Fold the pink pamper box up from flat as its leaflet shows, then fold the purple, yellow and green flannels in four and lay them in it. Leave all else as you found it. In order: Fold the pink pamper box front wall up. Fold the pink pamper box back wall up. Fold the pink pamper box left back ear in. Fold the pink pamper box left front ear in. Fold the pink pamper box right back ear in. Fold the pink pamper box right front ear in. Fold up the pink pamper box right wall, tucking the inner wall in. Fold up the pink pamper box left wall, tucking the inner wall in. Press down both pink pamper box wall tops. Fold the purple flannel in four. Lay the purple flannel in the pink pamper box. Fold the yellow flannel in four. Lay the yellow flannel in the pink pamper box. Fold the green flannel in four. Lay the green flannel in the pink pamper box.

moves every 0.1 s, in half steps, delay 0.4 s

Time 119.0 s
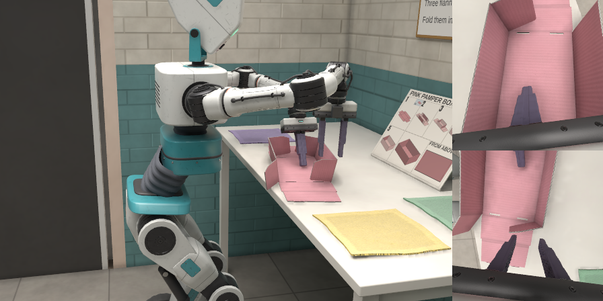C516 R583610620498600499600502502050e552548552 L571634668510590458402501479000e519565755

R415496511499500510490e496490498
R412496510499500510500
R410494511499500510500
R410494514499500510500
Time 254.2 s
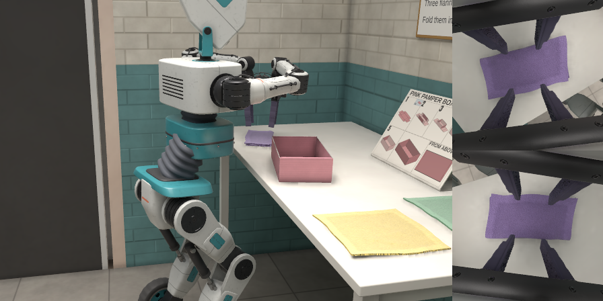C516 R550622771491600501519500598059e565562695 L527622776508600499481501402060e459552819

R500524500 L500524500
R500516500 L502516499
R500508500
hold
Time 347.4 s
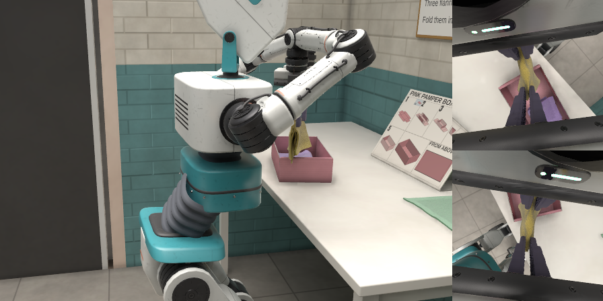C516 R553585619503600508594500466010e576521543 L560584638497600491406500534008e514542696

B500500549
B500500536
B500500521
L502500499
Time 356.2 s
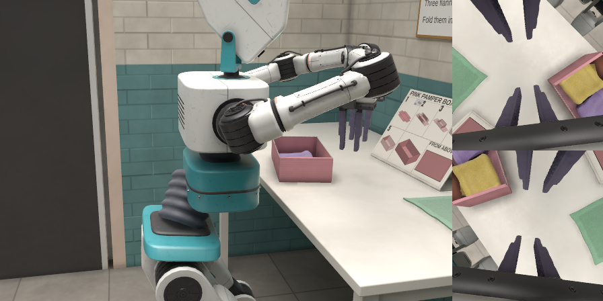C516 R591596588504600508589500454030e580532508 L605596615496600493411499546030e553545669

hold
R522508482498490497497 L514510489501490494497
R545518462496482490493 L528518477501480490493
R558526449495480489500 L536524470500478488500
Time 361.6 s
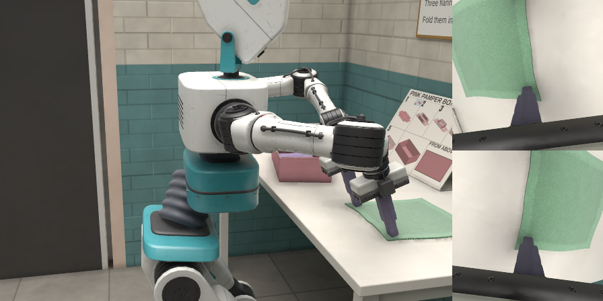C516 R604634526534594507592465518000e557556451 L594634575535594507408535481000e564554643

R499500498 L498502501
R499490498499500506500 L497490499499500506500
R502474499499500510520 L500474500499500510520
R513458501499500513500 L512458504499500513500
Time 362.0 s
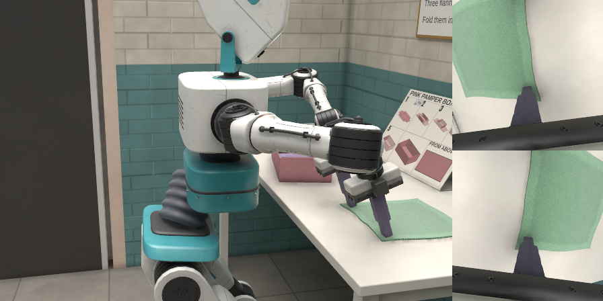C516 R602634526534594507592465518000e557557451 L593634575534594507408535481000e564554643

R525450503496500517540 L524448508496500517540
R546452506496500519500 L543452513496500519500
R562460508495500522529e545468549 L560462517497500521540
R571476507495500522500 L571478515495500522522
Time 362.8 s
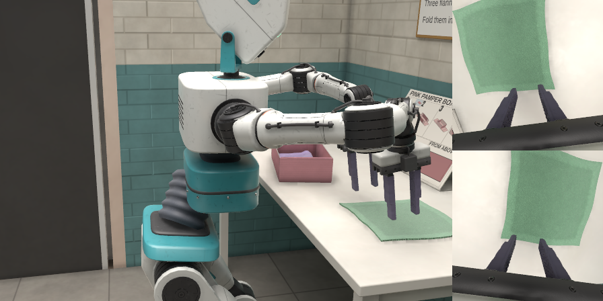C516 R616620528512599502597488520052e567548463 L605620578512599502403512480052e564552644

hold
hold
hold
L503500501
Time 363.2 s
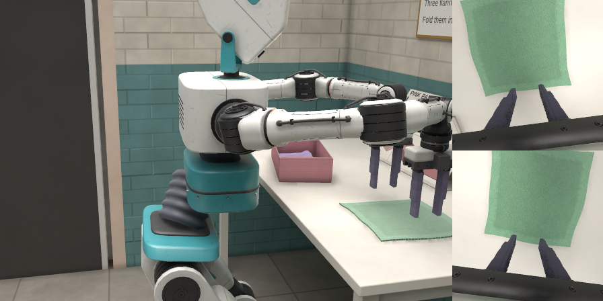C516 R627622529499600501598501520052e575550475 L617622581499600500402499480052e565556635

R502500499
R501512497 L499514498
R499536494 L496536493e502512496
R497552492 L497550492e503518493
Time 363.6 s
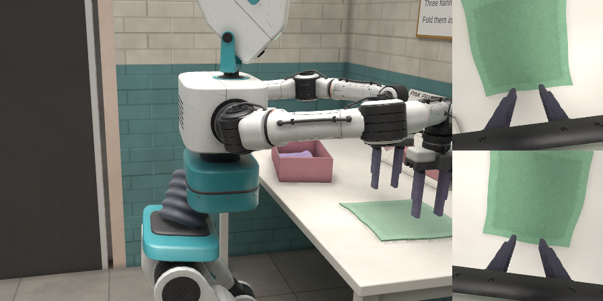C516 R627622529500600500598500520052e575550475 L617622581500600500402500480052e565556636

R500550496 L500548496
R500538500 L500540500
R498528501 L500528500
R500516500 L500516500
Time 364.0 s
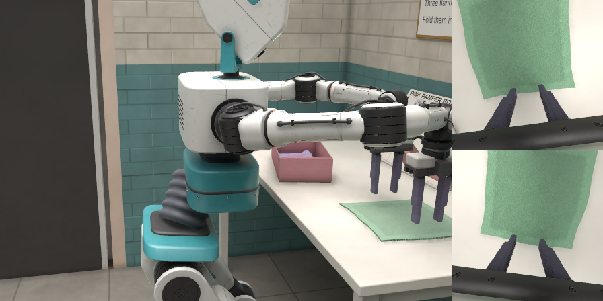C516 R627627528500600500598500520052e575551474 L616627580500600500402500480052e565558636

R500508500 L500506500
hold
hold
R500506500498500501490 L500506500500500500490
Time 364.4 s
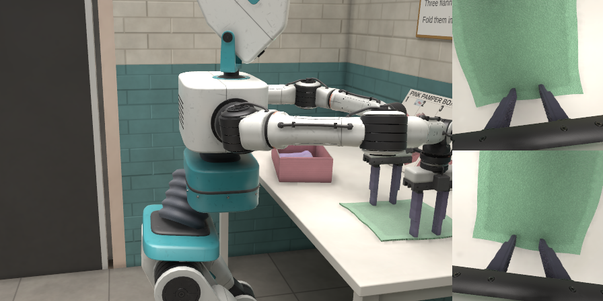C516 R627635528500600500598500520052e576555474 L616635580500600500402500480051e566562635

hold
hold
hold
hold
hold
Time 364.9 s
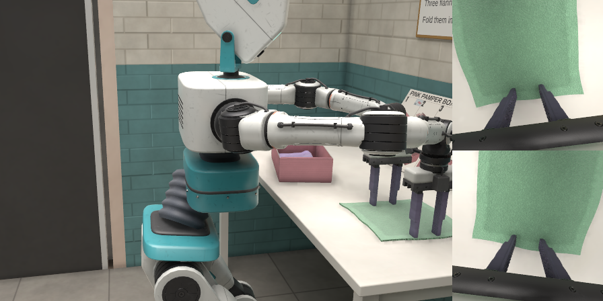C516 R627635528500600500598500520052e576555474 L616635580501600500402501480051e566562635

R499506498500500500492 L500506500501500502492
hold
hold
R499504498501500502490 L501506502500500500490
L500504500
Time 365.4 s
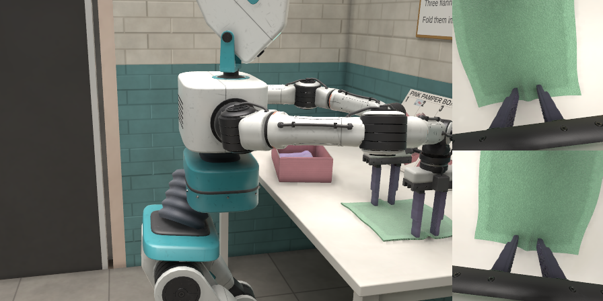C516 R627635528500600500598500520035e576555474 L616635580500600500402500480034e566562635

hold
hold
hold
hold
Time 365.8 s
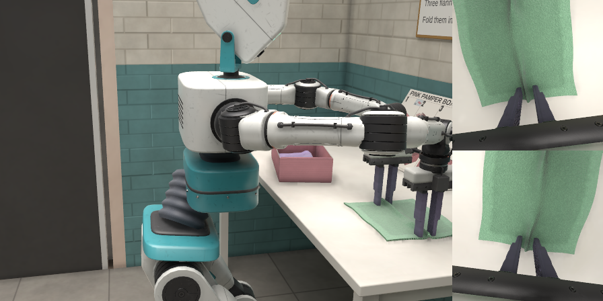C516 R627635528500600500598500520025e576555474 L616635580500600500402500480024e566562635

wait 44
R499504498498502501490 L500504500500500500490
hold
L500502500
R499502498
R500502500500500500497 L501504502501500502497
hold
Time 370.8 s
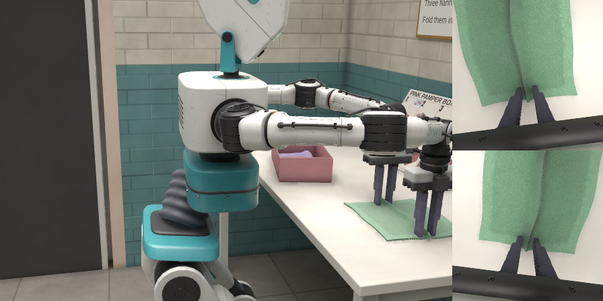C516 R627635528500600500598500519025e576555474 L616635580500600500402500480024e566562635

L498502501500500500500
hold
R499502498500500500494 L500502500500500500494
R499502498500500500494 L500502500500500500494
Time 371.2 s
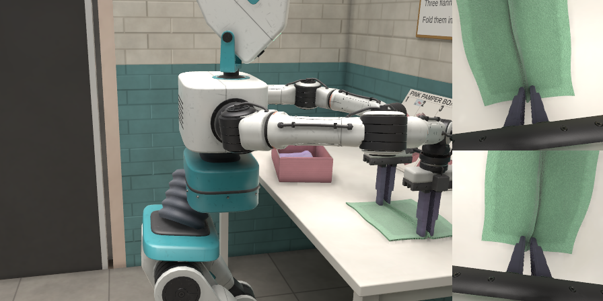C516 R627634528500600500598500519012e576555474 L616635580500600500402500480012e566562635

hold
hold
hold
R500502500500500500490 L500502500501500502490
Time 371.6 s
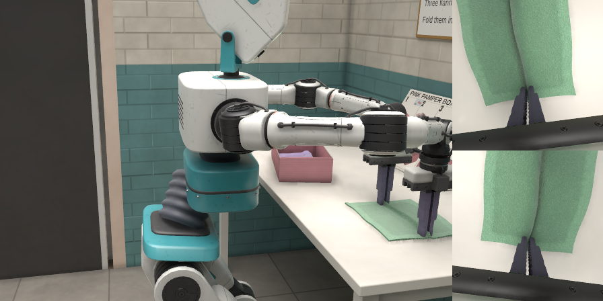C516 R627634528501600500598499519006e576555474 L616634580501600500402500480005e566562635

hold
hold
hold
hold
hold
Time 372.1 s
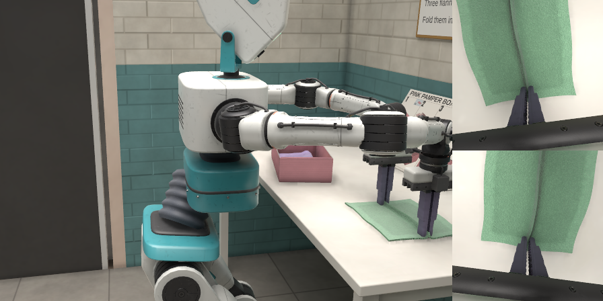C516 R627634528501600500598499519006e576555474 L616634580500600500402500480004e566562635

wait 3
R502490499 L500490500
R502478499e499482503 L500478500
R500466500 L500466500
R500458500 L498458501
R500452500 L500452500
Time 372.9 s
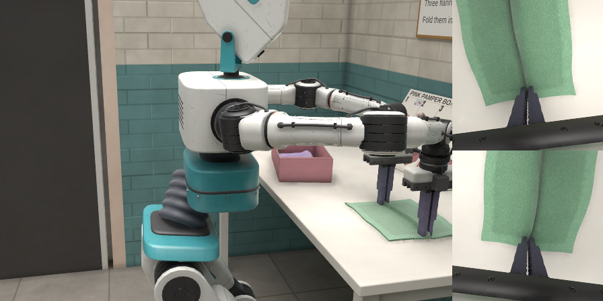C516 R627634528500600500598500519005e576555474 L616634580500600500402500480004e566562635

R500448500 L501450502
R500448500498500501500 L500448500e496468498
R501446502 L500446500e495466496
R500448500 L500448500e496470493
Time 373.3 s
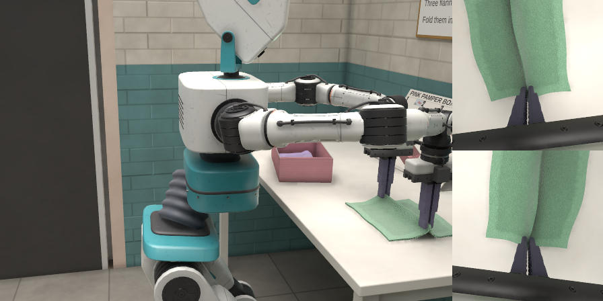C516 R627628528501600500598499519005e575552473 L616628580500600500402500480004e566559635

R499452498500498500500 L494452499500498500500
R490462499500490500500 L472462494500490500500
R479474497500480500500 L446474489500480500500
R468480494500476500500 L427480485500476500500
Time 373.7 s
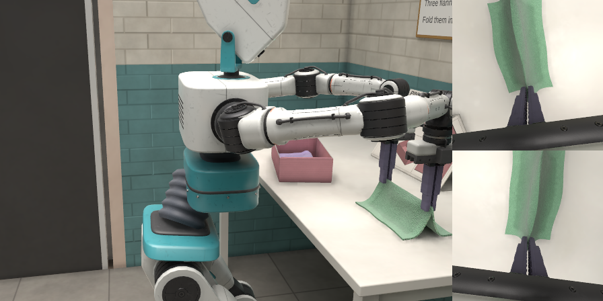C516 R627614528500600500598500519005e574546474 L616615580500600500402500480004e565551634

R458484493500476500500 L417484481501476502500
R451486493501476502500 L411486478501476502500e492480521
R445488492499476503500e476492470 L405488477499476503500e492480517
R441492492498476501500e475494471 L401492475499476503500e493482511
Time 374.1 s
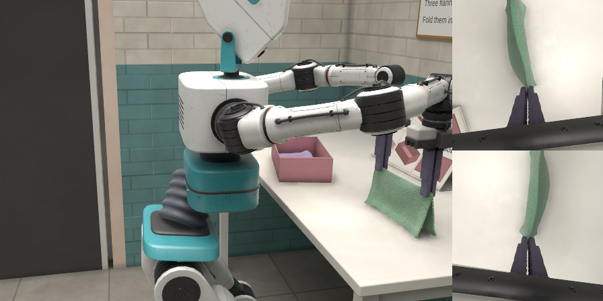C516 R624607527500600500596500527005e573544473 L610607578501600500404501473004e564548637

R440496495500476500500e475500471 L401494475499476503500e495482503
R440498495501476502500 L403498474499476503500e497484495
R441500497499478503500 L406502471501476502500e497484488
R447504498499478503500 L411506471501476502500
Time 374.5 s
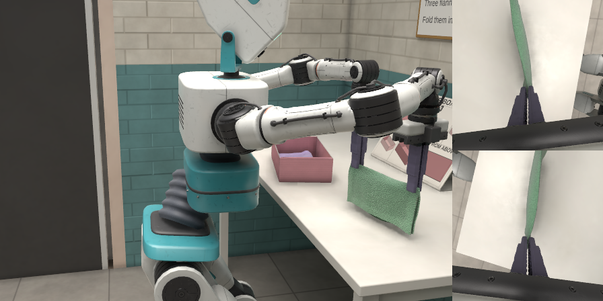C516 R614604526500600500590500544005e568543466 L591604573501600500410501456004e562544643

R452508499500476500500 L419506473498476501500
R459510502500476500500 L427508475498476501500
R470510505499478503500 L440510476499478503500
R483512503498486504500 L465512486498486504500
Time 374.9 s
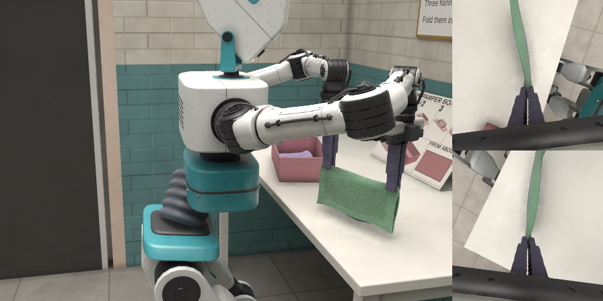C516 R599604525500600500579500561004e562544459 L567604566501600501421501439004e561539640

R497512502494494506500 L491512496494494506500
R502512503491498508500 L502514503491498508500
R506516506489500509500 L506516506490498511500
R512520511489500512500 L512518511487498513500
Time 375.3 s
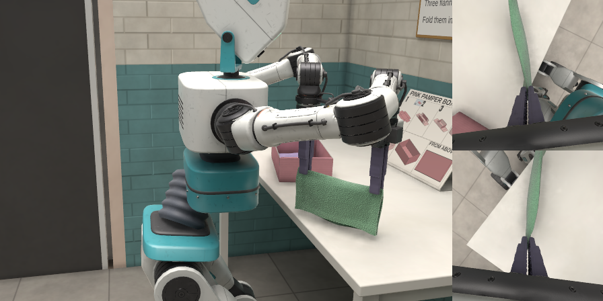C516 R592605525500600500569500572004e560545457 L553605561500600500431500428004e561537636

R519520519485498514500 L519520519484500515500
R524518527485498514500 L524520527485500514500
R527516532486500511500 L529516531487500513500
R530518533488500510500e540496572 L533518534486500511500e488532557
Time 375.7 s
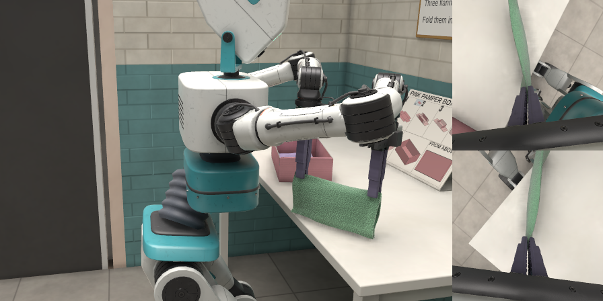C516 R591608526495600494567508573004e565545461 L552609561495600494433492426004e562541640

R534524535488500510500 L534522535488500510500e486532553
R537530536489500509500 L533530538490500511500
R538534538491500508500 L536534539492500510500
R537538540492500505500 L537536540493500507500
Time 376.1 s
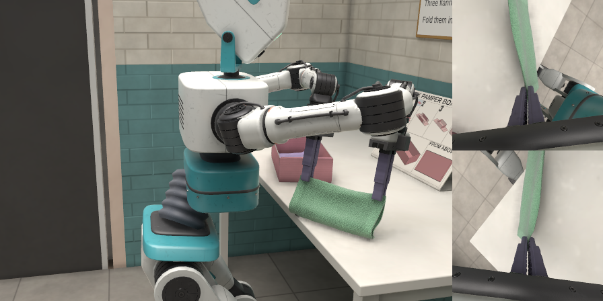C516 R596613531484597483565523572004e574545475 L557613567484597483434477428004e561551653

R538540542492500505500 L538540542493500507500
R542538544493500507500 L542540544491500508500
R545538545493500507500 L543538546493500507500
R545532545 L543532546495498503500
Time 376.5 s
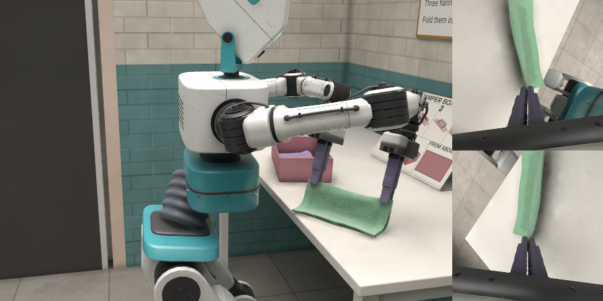C516 R604619539477594475563534569004e582547492 L565619575477594475437466431004e558559664

R540526541 L538524542
R525514525 L523512526
L507504507
hold
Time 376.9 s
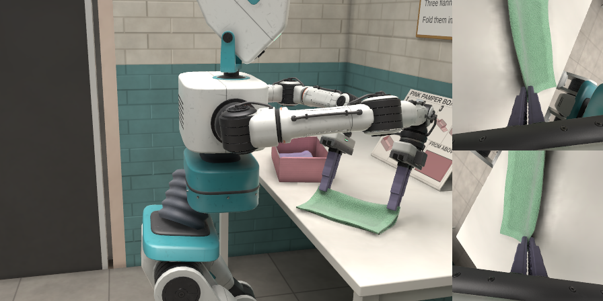C516 R613627549471591469561542567004e586555512 L574628585472591469439458433004e555567670

hold
L500500500
R500500500500500500510 L500500500500502500510
R501500502 L501500502
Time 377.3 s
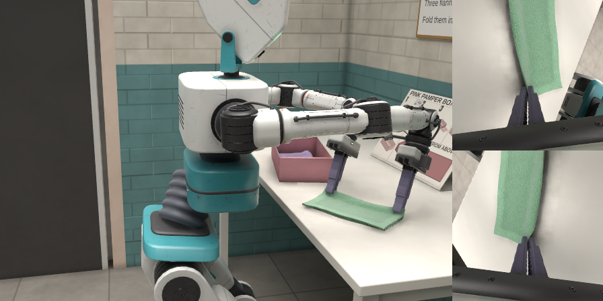C516 R619631555472591469561542567004e585559524 L580631591472591468439458433004e553569673

R505498504498500501524 L505500504501500502524
R505496504 L506498506
R503494505500500500524 L505494504500500500530
R504490507503500498500 L506488506501500497500
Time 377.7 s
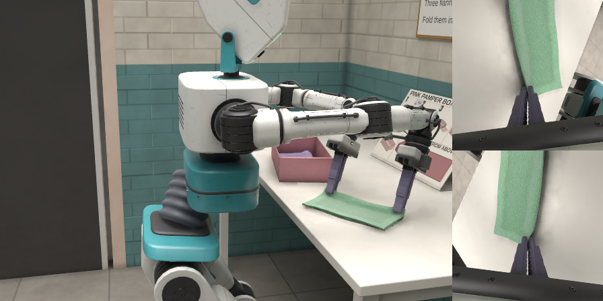C516 R619631555472591469561542567004e585559523 L579631591472591469438458433004e553569672

R508482509506500494505e501480490 L507482507506500494506e502476503
R510472508510500489500e500468467 L507472507511500491500
R506464506515500486506e501460445 L506462506515500486505
R501458502520500483500 L501458502519500481500
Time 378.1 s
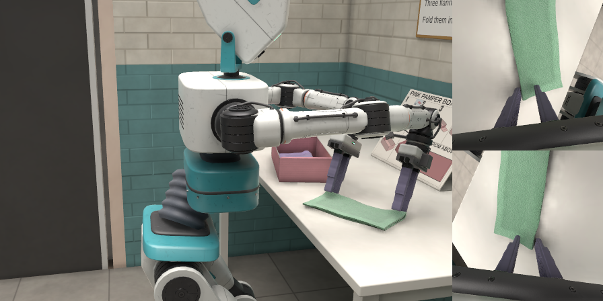C516 R620630556472591469561542567035e585559525 L581630592472591470438459433034e553568672

R497456495523500481504 L495456496522500479505
R491462489523500481500 L491462489521500480500
R485472484520502483500 L489472486520502483500
R473484479518514484500 L495484489517512482500
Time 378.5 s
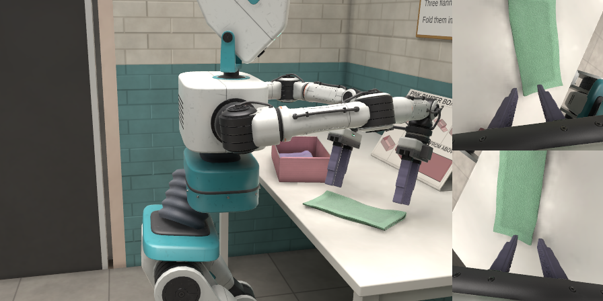C516 R621624558479595476564532570046e585553519 L582624594478595476436468430045e554562672

R461492475516526485500 L507492493514526484500
R460496478510530494500 L516496499508532490500
R465496486503530501503e484488467 L521496503502530496503
R469498491501530502500 L524496504499530498500
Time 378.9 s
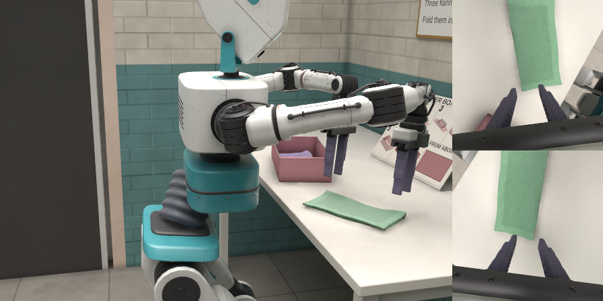C516 R619616555495600494569508572050e582546493 L580616591495600494431492428050e557551665

R469496491501530502500 L524496501497532499500
R469496491502532503500 L523496500497532499500
R471496495502532503504 L522498498497530499504
R470498498501530502500 L521498496499530498500e504498491
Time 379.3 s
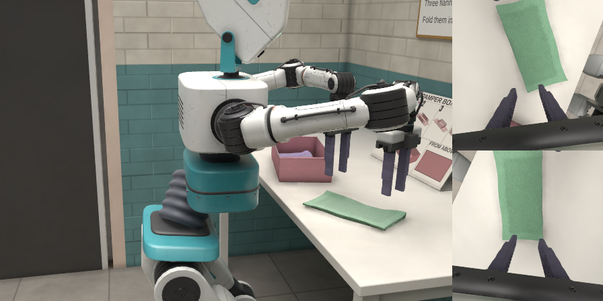C516 R612615551500600501582499557050e578544483 L583615591501600499418500443050e558550663

R470500498501530502500 L522500493499532498500e504496488
R471500499501532502500 L521500492497532499500
R472502501501530502500 L521502492497530499500
R473502503501530502503 L520502490499530498500
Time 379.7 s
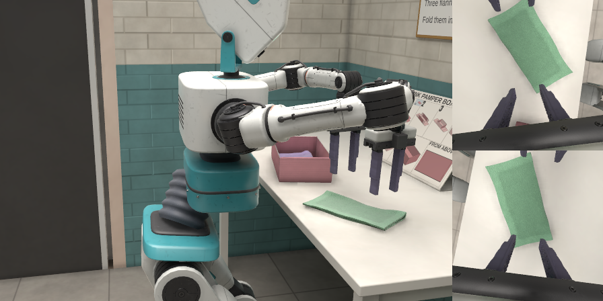C516 R605614549499600503594500535054e576543478 L589614591501600497407500464054e558551662

R474502504503532501500e492486495 L518502487500530500503
R475502506502532499500e494486499 L518500487498530501500
R476500508500530500500 L516500485497532499500
R479502508503530501500 L514502484497532499500
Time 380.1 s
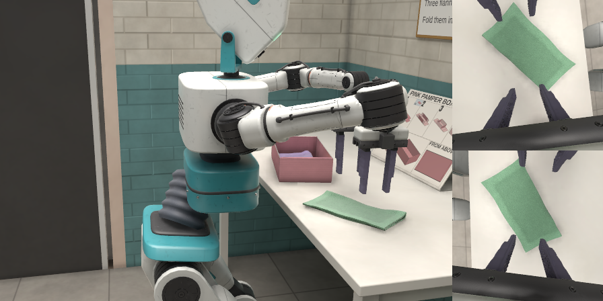C516 R598614549500600504600500510057e574542475 L594614590500600496400500491054e560552659

R480502510503530501500 L513504483497530499500
R480504510503530501500 L513504483499530498500
R481506512502530499503 L513504483499530498500
R485506510502532499500 L510504482498530501500
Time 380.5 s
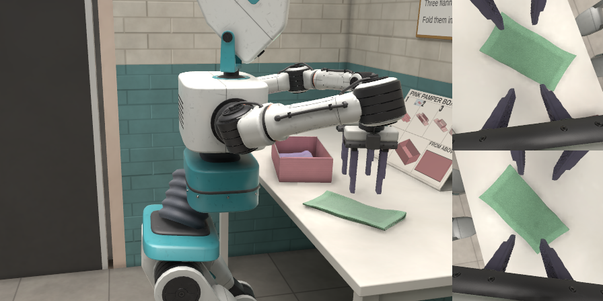C516 R593614550501600505599499488057e573540475 L597614587499600495401500512057e561553656

R486504511501532502500 L507506481498532501503
R487504513501532502500 L506506480498532501500
R487506513502530499500e501486513 L506506480498530501500
R489506512502530499500 L504506481497530499500
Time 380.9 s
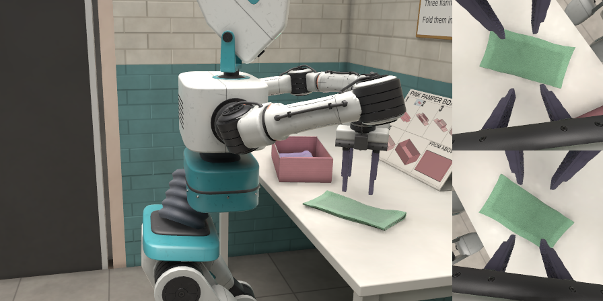C516 R588615553503600506593499462057e573539475 L600615583497600494407500538057e563555650

R491504513502528499500 L502504480499528498500
R495502508502518499500 L501502487500518500500
hold
hold
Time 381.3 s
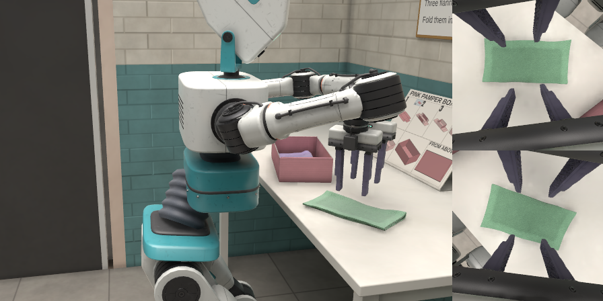C516 R585617556505600506581500441060e573537478 L602617578495600493419499559060e564557645

hold
hold
R499524506500502500500 L492524498500502500500e498504508
R496548509500504500500 L484548493
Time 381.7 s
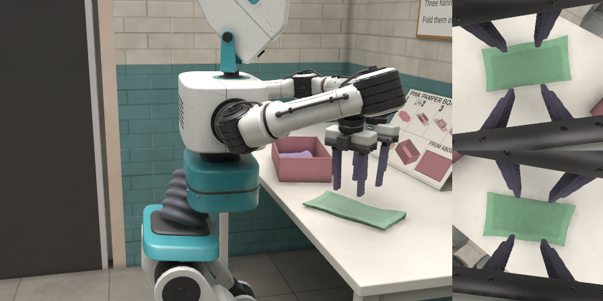C516 R584617557506600506574500432060e574536479 L602617576494600494426500568060e565557642

R493558511 L482558495500504500500
R494554509500502500500 L484554493
R497544507500502500500 L491544496
R501532502 L497532499
R500524500 L500524500
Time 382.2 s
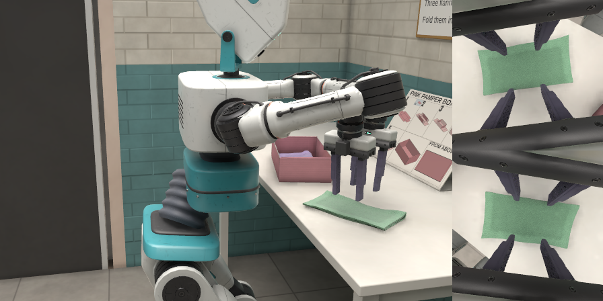C516 R584622558506600506573500431060e575538481 L600622575494600494427500568060e565559643

R500516500 L500516500
R500508500 L500510500
R499506498
L500504500
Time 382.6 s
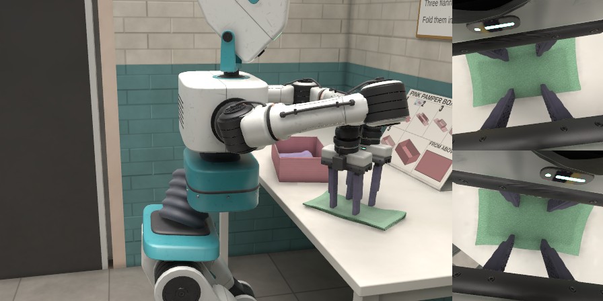C516 R583632559506600506572500431060e578543483 L598632575494600494428500569060e565564644

hold
R500506500500500500490 L500504500500500500490
hold
L500506500
hold
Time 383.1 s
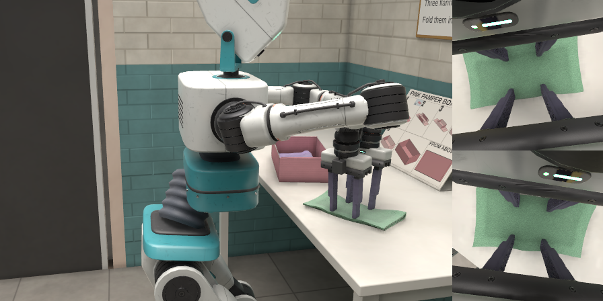C516 R583634559507600506572500430060e578544483 L598634575494600494428500569060e565565644

R499506498
hold
hold
R499506498499500503492 L500506500501500502492
L500504500
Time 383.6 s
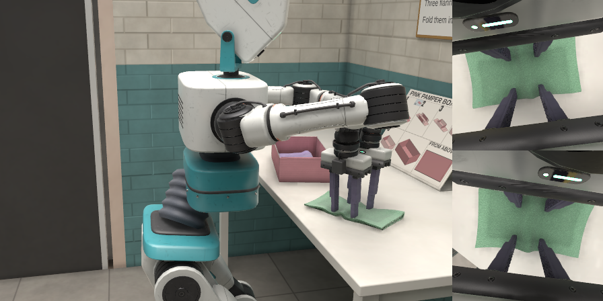C516 R583634559507600506572500430050e578544483 L598634574494600493428501569050e565565644

R500504500500500500500
L500504500500500500500
R499504498500500500490 L500504500500500500490
hold
R500504500500500500497 L498504501500500500497
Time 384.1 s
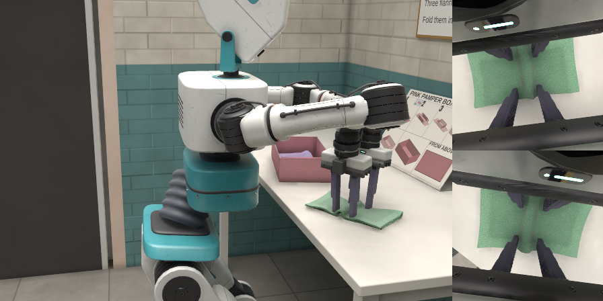C516 R583634559506600506572500430042e578544483 L598634574494600494428500569042e565565644

hold
R499504498498500501490 L500502500501500502490
hold
L500502500500500500500
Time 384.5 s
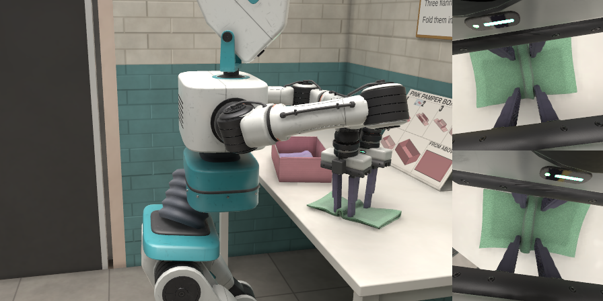C516 R583634559507600506572500430030e578544483 L598634574494600494428500570030e565565644

hold
R500502500501500502490 L501502502500500500490
R502502499501500502490 L501502502500500500490
R501502497500500500493 L501502502500500500493
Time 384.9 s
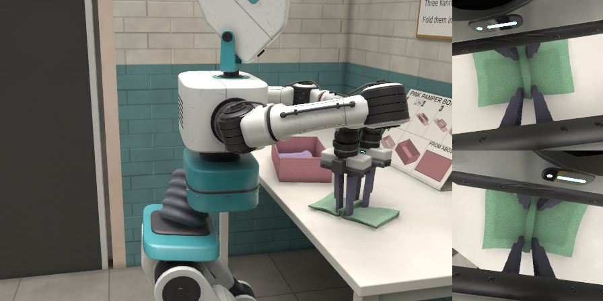C516 R583634559506600506572500430020e578544484 L598634574494600494428500570021e565565644

R499502498500500500493 L501502502500500500493
R499502498498500501494 L501502502501500502495
R499502498498500501494e499492503 L501502502503500501495
R499502498500500500495 L501502502502500499495
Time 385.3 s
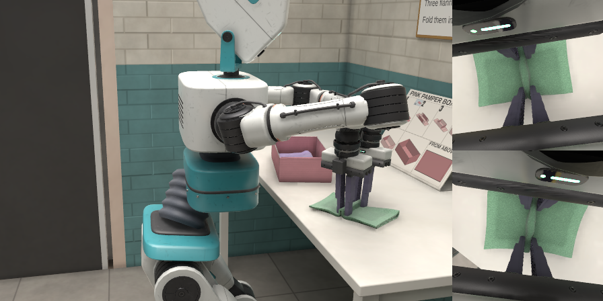C516 R583634559506600507572500430012e578544483 L598634574494600493428501570011e565565644

hold
hold
hold
hold
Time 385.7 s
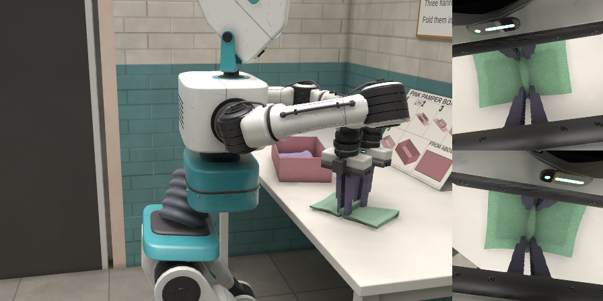C516 R583634559506600507572500430011e578543483 L598634574494600494428500570010e565565644

hold
R499490498 L501490502
R499476498 L501476502
R499464498e494492499 L501462502e499474503
R499454498e491478496 L500454500e500468500
R500446500 L500446500
